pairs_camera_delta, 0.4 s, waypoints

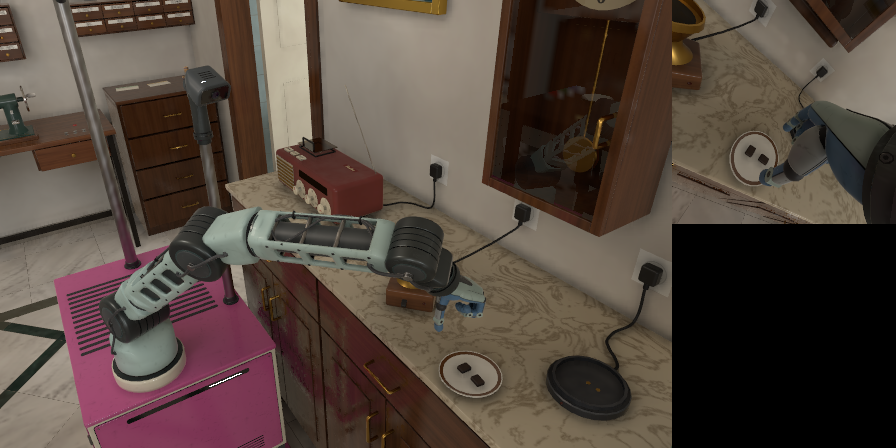R 219 171 926, 4 87 50, 90 -25 35, 42, tips 13 2 105, 13 76 105, 5 36 63, -9 34 55, -18 33 50. Camera 755, -4 -87 -49

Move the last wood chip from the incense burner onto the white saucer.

done
